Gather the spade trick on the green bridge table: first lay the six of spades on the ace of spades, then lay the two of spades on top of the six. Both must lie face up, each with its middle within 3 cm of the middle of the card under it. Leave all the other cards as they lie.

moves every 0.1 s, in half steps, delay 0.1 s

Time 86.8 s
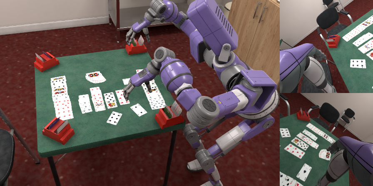C542 R506713597500600500404500471096t515488623i521606624m504606625r487607622e571706650 L506716493500600500596500529096t515512623i521394624m504394625r487393622e565686436

hold
R500494500 L500494500e496508501
R500482500e500486500 L500482500e492516507
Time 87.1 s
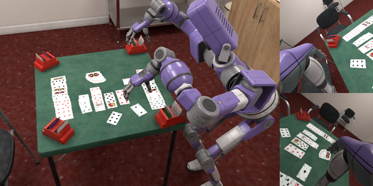C542 R506713597500600500404500471096t515488623i521606624m504606625r487607622e571706650 L506716493500600500596500529096t515512623i521394624m504394625r487393622e565686436

R502466499e500470500 L502466501e489514512
R502450499e502456499 L502450501e488504516
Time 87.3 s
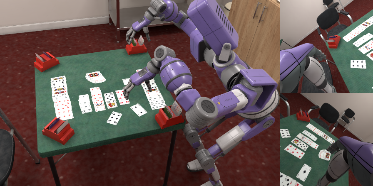C542 R506710597500600500404500471096t515488623i521606624m504606625r487607622e571705650 L506713493500600500596500529096t515512623i521394624m504394625r487393622e565687437

R501444502e502446501 L500444500e491494517
R500454500e504452501 L498454499e494490514
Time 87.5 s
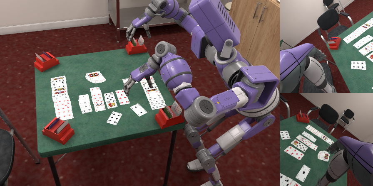C542 R506704597500600500404500471096t515488623i521606624m504606625r487607622e571700650 L506707493500600500596500529096t515512623i521394624m504394625r487393622e563688438

R500462500500500500500e505458503 L500462500498500501500e497486511
R500462500e504460501 L500464500e497484511
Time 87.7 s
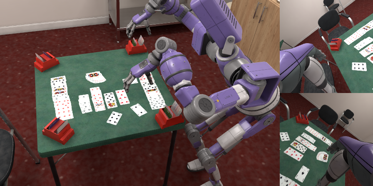C542 R506700597500600500404500471096t515488623i521606624m504606625r487607622e571694650 L506703493500600500596500529096t515512623i521394624m504394625r487393622e563687440

R500464500e504462501 L500464500e497486511
R500468500e504462501 L500466500e497488511
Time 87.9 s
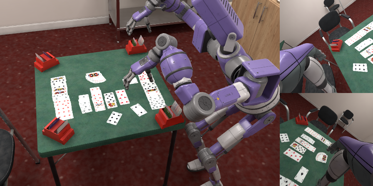C542 R506697597500600500404500471096t515488623i521606624m504606625r487607622e572690650 L506700493499600499596501529096t515512623i521394624m504394625r487393622e563685441

R498468501e504462501 L500468500e499488511
R500466500e504460501 L498468501e498490515
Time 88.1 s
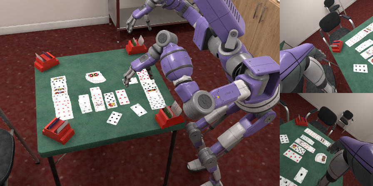C542 R506692597500600500404500471096t515488623i521606624m504606625r487607622e572686650 L506695493499600500596501529096t515512623i521394624m504394625r487393622e562684443

R498468499e504462501 L498470501e499492517
R498484499 L498486501e495508518
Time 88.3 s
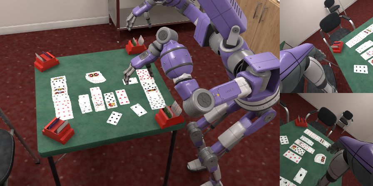C542 R506688597500600500404500471096t515488623i521606624m504606625r487607622e573682650 L506691493499600499596501529096t515512623i521394624m504394625r487393622e562682444

L500498500502500499500e496518514
hold
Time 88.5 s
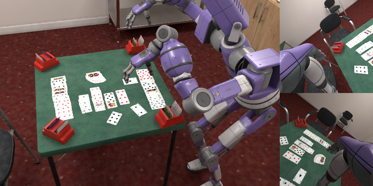C542 R506687597499600500404499471096t515488623i521606624m504606625r487607622e573679650 L506690493499600500596501529096t515512623i521394624m504394625r487393622e562683446

L500496500500500500500
hold
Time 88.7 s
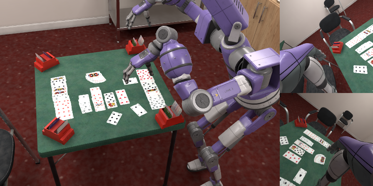C542 R505688597500600500404500471096t515488623i521606624m504606625r487607622e573679650 L506691493500600500596500529096t515512623i521394624m504394625r487393622e561684447

R500500500
R498508494502498499500t500506501i500494501m500494500r500494500 L511500482500498500500e512492478
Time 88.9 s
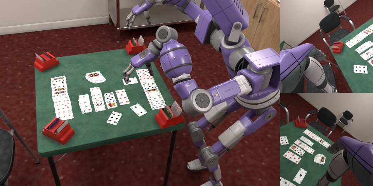C542 R506688597500600500404500471096t515488623i521606624m504606625r487607622e573679650 L506691493500600500596500529096t515512623i521394624m504394625r487393622e561684447

R495520483502494499500t500511501i500489501m500488500r500488500 L528500454500494500500e532482447
R494528473502492499500t500511501i500488501m500488500r500488500 L549498420500492500500e558470416
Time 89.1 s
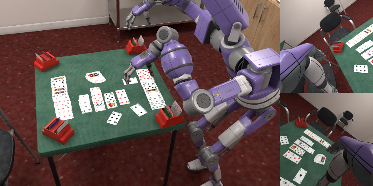C542 R505688597500600500404500471096t515489623i521604625m504605625r487605622e573679650 L506691492500600500596500529096t515512623i521394624m504394625r487393622e562684445

R491528471502492501500t500512500i500488500m500488500r500488500 L564498399500492500500e589454394
R491530471504492501500t500502500i500499500m500499500r500494500 L572498386500492500500e615450388
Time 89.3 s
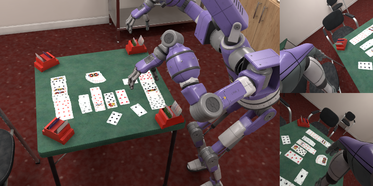C542 R504692593500600501406501467080t515499624i521594626m504595625r488595622e573678650 L513691482500600500595500533096t515512623i521394624m504394625r487393622e568681437

R492530473502492501500t500512501i500494501m500497500r500494500 L576498383500492500500e629448401
R492530473502492501500t500503500i500498500m500497500r500498500 L574500386501494498500e628474420
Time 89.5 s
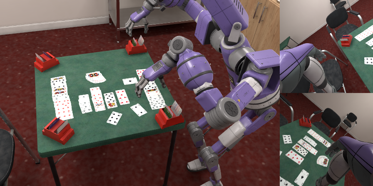C542 R503695590500600503407501464075t515502624i521591626m504592625r488590622e573675650 L520691470499600499594501535096t515512623i521394624m504394625r487393622e579676425

R490532474502490501500t500504500m500495500r500497500 L574498384501492498500e628498434
R489530472502490501500t500500499i500499499m500495500 L573498382500492500500
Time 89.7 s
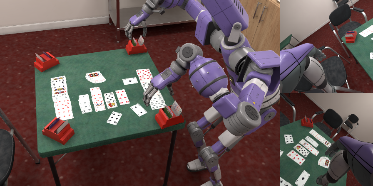C542 R502698588500600504408501462066t515507625i521588626m504590625r488588622e573673650 L528691458500600500593500537096t515512623i521394624m504394625r487393622e593672416

R491530471502492501500t500505500i500499500m500498500 L573498382500492500500
R492530473502492501500t501518499i500491500m500495500 L574500384499492498500
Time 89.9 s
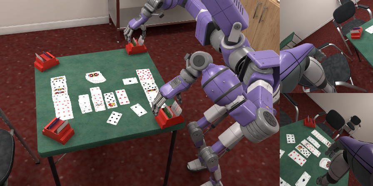C542 R502701586499600505409501459066t515507625i521588626m504588625r488587622e572669649 L534690449499600500592501540096t515512623i521394624m504394625r487393622e606673410

R490532474502492499500t500504500i500497500m500498500 L575500381499492498500
R490530474502492499500t500495500i500501500m500499500 L569500389500492500500
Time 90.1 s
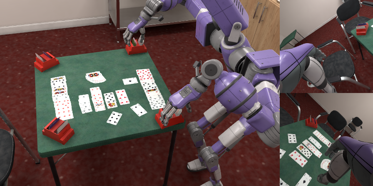C542 R501704583499600506410502456058t515513625i521585626m504586625r488587622e571665648 L541690437500600500591500542096t515512623i521394624m504394625r487393622e620675407

R489530472502492501500i500504500m500502500 L564498399500492500500
R491530471502490501500 L550498422499494498500
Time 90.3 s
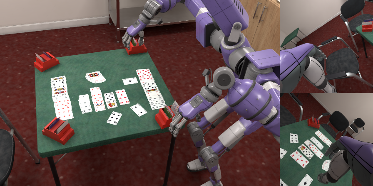C542 R500708579499600507412502453058t515512625i521585626m504585625r488587622e569660646 L550691422499600500589500545096t515512623i521394624m504394625r487393622e632675407

R492532473502490501500m500501500 L537498441498494499500
R492524481502494501500 L519500467
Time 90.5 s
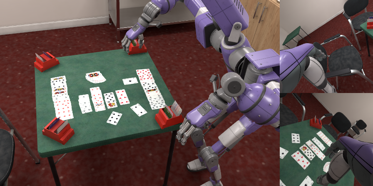C542 R499711576498600508414503450063t515508625i521586626m504586625r488587622e567657644 L555690415500600500588500547096t515512623i521394624m504394625r487393622e641675408

L508500485500498500500
L501500498
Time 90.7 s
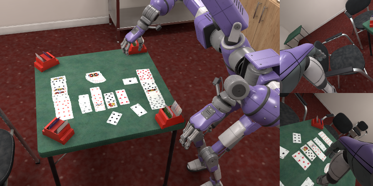C542 R498714575498600509414503448063t515508625i521586626m504586625r488587622e565655642 L557690412500600499588500548096t515512623i521394624m504394625r487393622e644675408

R500498500
hold
R498500501
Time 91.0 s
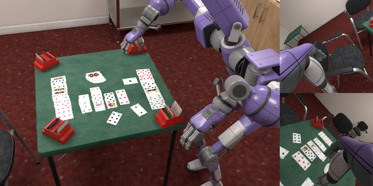C542 R498714574498600509414503448063t515508625i521586626m504586625r488587622e565654642 L557690412500600500588500548096t515512623i521394624m504394625r487393622e645675408

R496502507500502500500
R493506519498506501500
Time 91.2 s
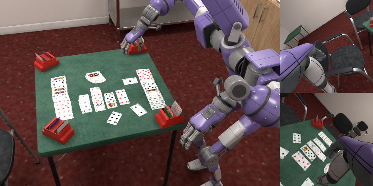C542 R498714575498600509414503449063t515508625i521586626m504586625r488587622e565654642 L557690412500600500588500548096t515512623i521394624m504394625r487393622e644675408

R490510530496508501500e514516512
R487514539496512499500e517520516
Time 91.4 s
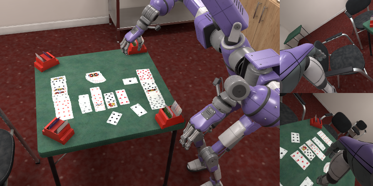C542 R497714576498600509413502450063t515508625i521586626m504586625r488587622e566656643 L557690412500600500588500548096t515512623i521394624m504394625r487393622e644675408

R485520546494514500500e520528519
R483530553494516500500e519544521
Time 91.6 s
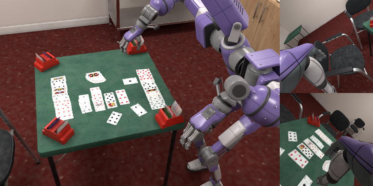C542 R495716581498600506411501455063t515508625i521586626m504586625r488587622e567658644 L557690412500600500588500548096t515512623i521394624m504394625r487393622e644675408

R483540553494516500500e519552521
R486550550493518498500e518560520
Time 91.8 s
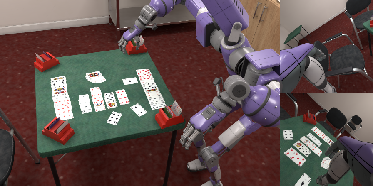C542 R494719587498600504409500460063t515508625i521586626m504586625r488587622e570662647 L557690412500600500588500548096t515512623i521394624m504394625r487393622e644675408

R487562541491516497500e512566513
R487570527490512495500e507574508
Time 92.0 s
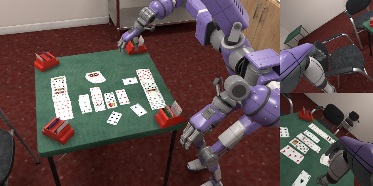C542 R492725592500600501406500466063t515508625i521586626m504586625r488587622e571668649 L557690412500600500588500548096t515512623i521394624m504394625r487393622e645675408

R488580510490508495500e498582499
R491588490491504492500e487586491 L500500500
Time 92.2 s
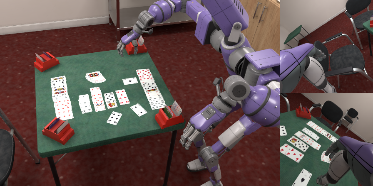C542 R491733594502600497405500469063t515508625i521586626m504586625r488587622e572676650 L557690412500600500588500548096t515512623i521394624m504394625r487393622e644675408

R490590467491500492500e475584480
R490586445494494493500e467576472
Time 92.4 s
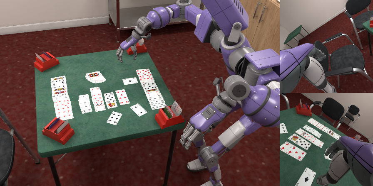C542 R490742592504600493405502470063t515508625i521586626m504586625r488587622e571685649 L557690412500600500588500548096t515512623i521394624m504394625r487393622e644675408

R491588423496488495500e457576461
R491574409499484496500e448562453
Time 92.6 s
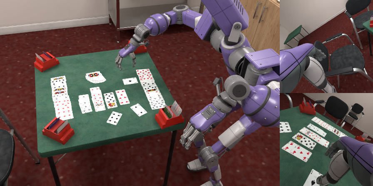C542 R489751585507599491406504467063t515508625i521586626m504586625r488587622e568693646 L557690412500600500588500548096t515512623i521394624m504394625r487393622e645675408

R492566398502480499500e442550446
R494556391507476502500e438540441
